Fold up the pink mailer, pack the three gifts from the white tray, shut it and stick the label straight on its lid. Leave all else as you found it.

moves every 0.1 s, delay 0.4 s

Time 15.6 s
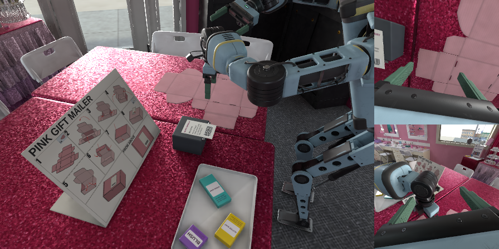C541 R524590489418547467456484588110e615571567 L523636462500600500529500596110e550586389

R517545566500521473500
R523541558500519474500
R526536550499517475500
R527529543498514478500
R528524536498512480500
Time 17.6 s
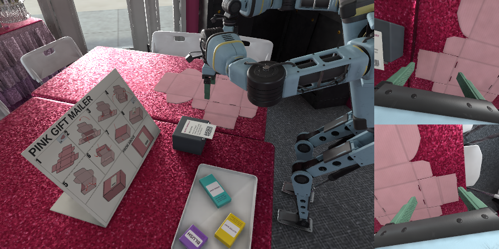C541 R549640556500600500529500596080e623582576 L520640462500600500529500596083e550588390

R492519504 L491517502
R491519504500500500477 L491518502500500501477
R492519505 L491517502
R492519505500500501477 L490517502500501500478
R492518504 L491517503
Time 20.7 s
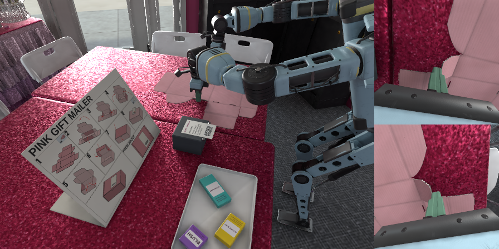C541 R536656553496599490529511595000e614590561 L512654475503599511529489595000e551595403

R493507481 L506514520
R494513482 L505515519501500500500
R495514483 L505514516
R496516485 L505516514
R496517487 L504517514
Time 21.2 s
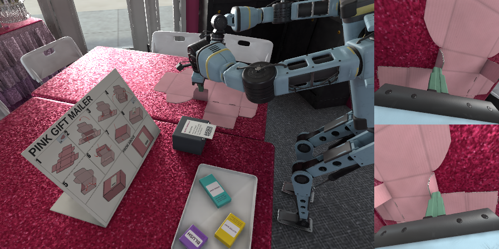C541 R532655541492597476529526592000e613592558 L515652487508597524529475592000e552597408

R497517490 L503516511
R497515491 L503515508
R498513495 L502513505
R500508500 L500509500499500500500
R506495516502500499500 L496494484497500501500
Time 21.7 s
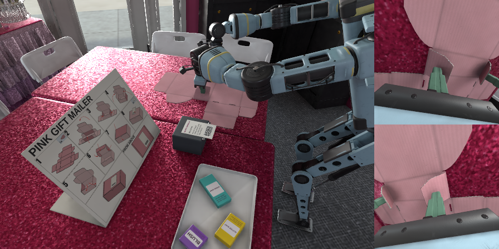C541 R530663533492597475529526592000e610596550 L518660495508596525529474592000e554601416

R512482532504500498500 L492482466496500501500
R520478538505500499500e518488543 L495477457495500502500e490487459
R528482535506500499500 L504481455494500502500
R538492529506500498500 L515490457494500501500
R544499521505500498500 L525499459495500501500
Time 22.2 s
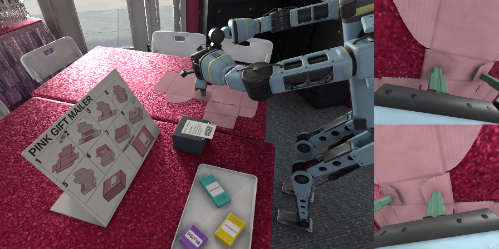C541 R531665536493597478529524593000e611595553 L517662492507597523529477593000e554600412

R548503510505500498500 L535503465495500501500
R550504501505500498500 L541504472494500501500
R550505496505500498500e531499525 L544504477494500500500e505499475
R549505494505500498500e528499521 L545504478494500500500
R549505493504500497500e527499518 L545504478495500501500
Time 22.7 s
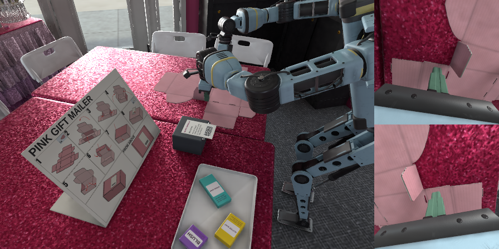C541 R549659551495599488530513595000e628594576 L524656469503599513529486595000e554598388

R549507492504500497500 L546506479495501501500
R545513492504500498500 L543513482496501500500
R538521491 L537521486497500500500
R522521494 L522521492498500500500
R508516497 L508516498
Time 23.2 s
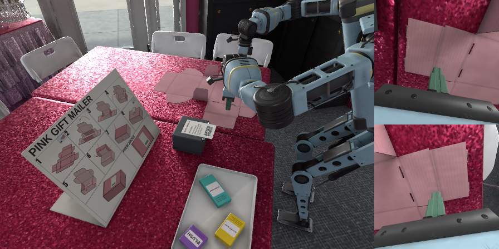C541 R576661548498600497530503595000e644594588 L547659456500600504529496596000e557599376

R500509499 L501509501
hold
R499506499500500500500
hold
hold
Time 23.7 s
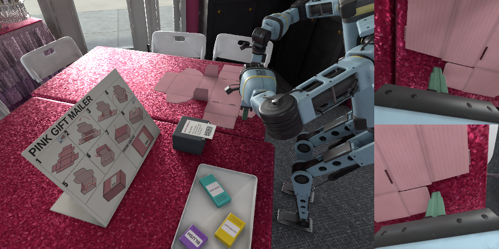C541 R589669545500600500530500595000e650597589 L560667452499600500530500596000e560603374

R499505496 L502503504
R498504493 L503503506
R497502492 L503502507
R498500492 L503500506
R498497495 L502496505
R499492498 L501492503
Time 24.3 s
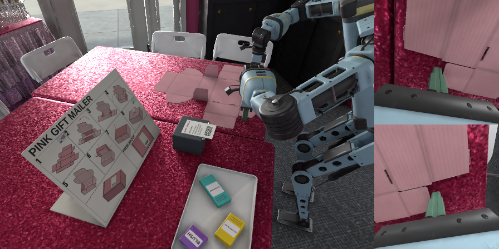C541 R589669545500600501530499595000e649597589 L560667452499600500529501596000e560603375

R498487497498500501500 L501487504502500499500
R498485495e499492503 L501485505503500499500
R497484492496500501500e499491503 L501484508504500499500e496492500
R496483490495500502500 L502483511505500498500
R495483486493499502500 L504482515507500498500
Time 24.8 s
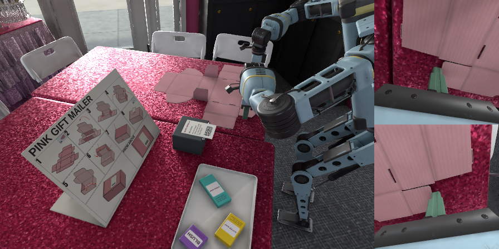C541 R589667543500600501530499595000e649597589 L561665453499600500530501596000e559603375

R494484482491499503500 L505483519510500497500
R493486479489500503500 L506486522511501497500
R492490476489500503500 L506490524510500497500
R492494476490500503500 L507494526510500497500
R492496478491500503500 L507499526510500497500
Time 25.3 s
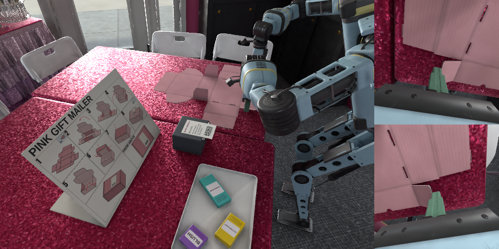C541 R587657539497600492530509595000e649593590 L562655458503600509529490595000e558600375

R493502480494500502500 L506506523
R493507481 L505513520
R494512482 L505517519
R495514484 L505515518
R496517486 L505516515
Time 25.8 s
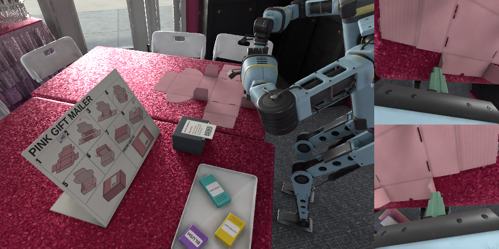C541 R584654527492597476529525592000e647596588 L566651469507597525529474592000e558602378

R496517486e490507491 L505517513
R496516488 L503516511
R497514492 L502515508e501505508
R498512495 L502513505e501503505
R500508500 L500508500
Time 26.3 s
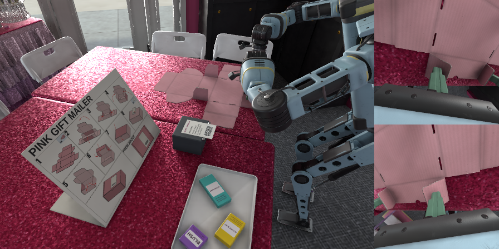C541 R581661519492597476529526592000e641601583 L568659478508597525529474592000e558608387

R505494517502500499500 L495494484498500501500
R509481535505500498500 L488480466495500502500
R508478546506500498500 L481477458494500502500
R506483549506500498500 L477483456494500501500
R501492551507500498500 L471492457494500501500e502480469
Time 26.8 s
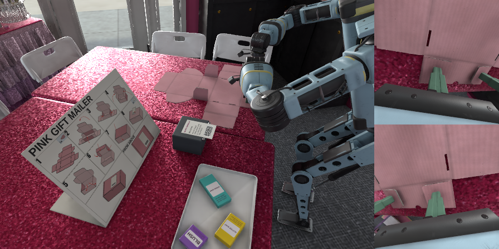C541 R581666518493597477529525592000e641602582 L568664478507597524529475593000e559609387

R496499552507500498500 L467498458494500502500e503481474
R490504552506500498500 L463503461493500502500
R486505551506500498500 L460505465493500502500
R482506551506500498500e494493500 L457506468494500502500
R481508548506500498500e489494497 L457508470494500502500
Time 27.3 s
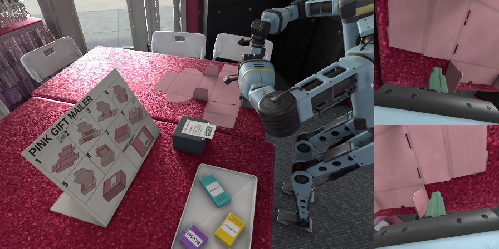C541 R583658542495599487530514594000e650594591 L557656458504599514529485594000e559598371

R480515542506500498500 L461516474495500501500
R483522534504500499500 L467522480496500501500
R490523520 L481522489
R496517507 L493516497
R499508499 L500509500
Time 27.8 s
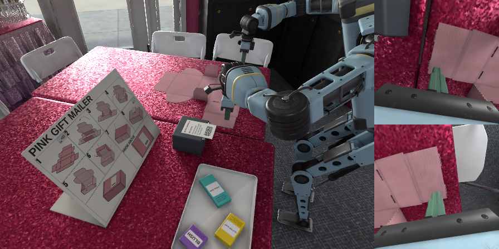C541 R575662569499600497530503595000e646591590 L535660440501600503530497595000e560595366

R500505499501500500500
hold
hold
R499504496 L501504506
R497504493 L501503511
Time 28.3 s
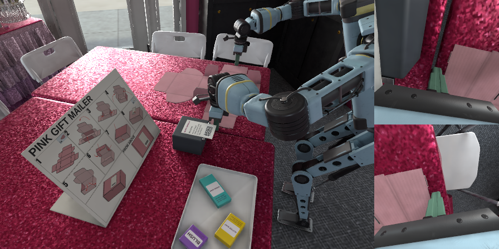C541 R571669576499600500530500595000e644594587 L528667437500600501530500596000e560597367

R497502492 L501502512
R497500493 L501500508
R498495496499500501500 L501495506
R499490497498500501500 L501489504503501500500
R499485496495500502500 L501484504505500499500
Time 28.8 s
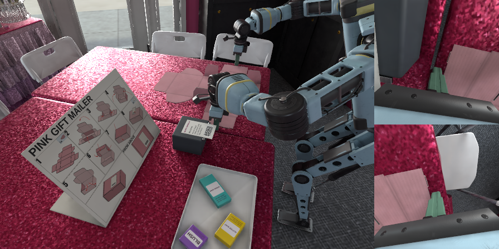C541 R571669575500600501530499595000e643594587 L528667438500600500529500596000e559597369

R499484494493500502500 L501483505507500498500
R498484492492500503500 L502483508508500498500
R497483490491500503500 L503483510509500497500e501492492
R496483486490500503500 L504483514510500497500
R494483482490499503500 L505483518510500497500
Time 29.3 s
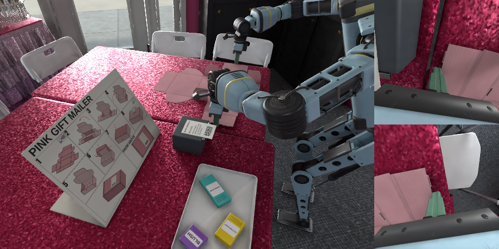C541 R570664574498600495530505595000e645593588 L528662440501600505530495595000e560596367

R493485478491499503500e499496501 L507484522510500497500
R492488475492500503500 L507487525509500498500
R491494471 L508493528
R490500468 L509499531502500499500
R490505469 L509507532
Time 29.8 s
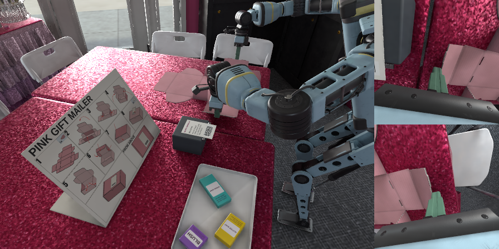C541 R568654568493598480529521593000e647591590 L530652446506598520529479593000e560593365

R491507471499500500500 L509508530
R492513472 L509513527
R493518475 L508518524
R494520480 L507521520
R495520485 L505520516e499507514
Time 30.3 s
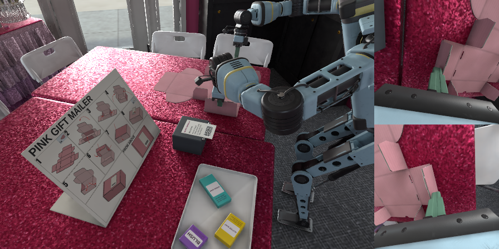C541 R563654553492597476529525592000e641592587 L534652461507597524529474592000e557597374

R497519490 L504519510
R499514496 L501514503
R504497511e505494506 L497497488
R509482528 L491481472
R512483539503500499500 L487482462497500501500
